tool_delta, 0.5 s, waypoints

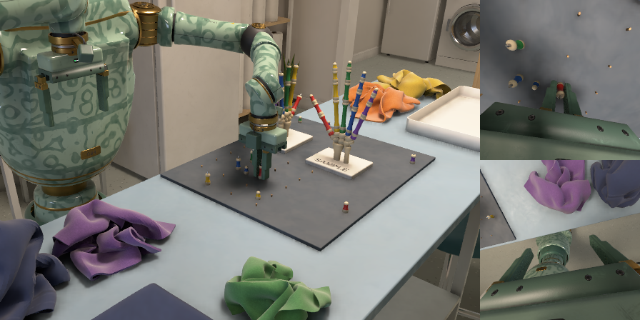R -309 351 946, 0 100 0, -66 0 -75, 110. L 65 566 1127, 1 100 -1, 76 -1 -65, 14. Base. Camera 1391, 1 43 90, 100 -2 0

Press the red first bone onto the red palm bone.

R500500500500500500500 L506499473500499500486 B500500500
